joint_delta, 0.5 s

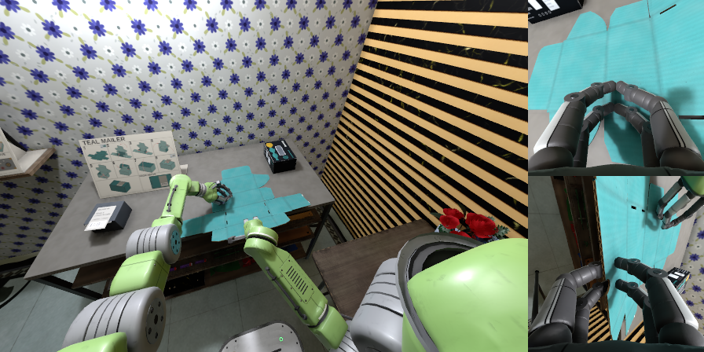R joints -29 -44 60 97 11 -95 55, 464 -75 885, 63 0 -78, 78 0 63, 0, tips 18 -11 143, 18 5 144, -18 5 144, -18 -9 146. L joints -3 47 13 19 68 -82 8, 708 -3 827, 20 -67 -72, -96 0 -26, 0, tips 18 6 146, 18 -7 146, -18 -8 146, -18 4 144. Torso joints 678. Base. Camera 107 -23 1528, 69 -20 -70, -28 -96 0

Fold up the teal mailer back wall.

R578688652280693255520500t500507496i500482490m500483491r500524486 L500516475492500510486501t500497499i500503498m500504498r500499501 B500500500
